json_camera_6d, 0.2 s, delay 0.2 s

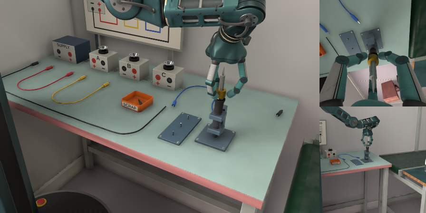R 162 -41 788, -2 86 50, 26 49 -83, 31, tips 0 -24 153, 21 12 153, -20 12 153. Camera 1320, 2 -86 -51
{"arm": {"position": [0.162, -0.041, 0.788], "rotation": [0.964, -0.119, 0.236, 0.264, 0.491, -0.830], "gripper": 0.031, "thumb": [0.000, -0.024, 0.153], "index": [0.021, 0.012, 0.153], "middle": [-0.020, 0.012, 0.153]}}

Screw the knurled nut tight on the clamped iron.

{"arm": {"position": [0.163, -0.040, 0.789], "rotation": [1.000, 0.009, 0.021, 0.013, 0.505, -0.863], "gripper": 0.009, "thumb": [0.000, -0.017, 0.153], "index": [0.015, 0.009, 0.153], "middle": [-0.016, 0.010, 0.153]}}
